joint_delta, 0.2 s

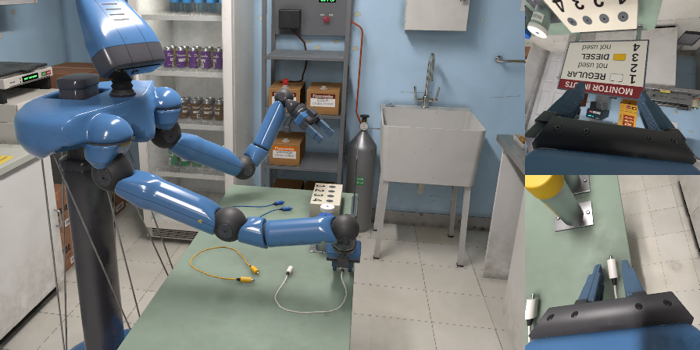R joints 2 63 37 36 -100 94, 737 -106 18, -1 58 -82, 100 2 0, 34. L joints 40 54 98 49 -108 -26, 632 474 259, 77 -28 -57, 34 94 0, 94. Torso joints 446. Base. Camera 751 -1561 815, -17 93 -34, 98 18 1

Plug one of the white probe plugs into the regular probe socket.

R500497501500502499466 L499500499499501499500 B500500500
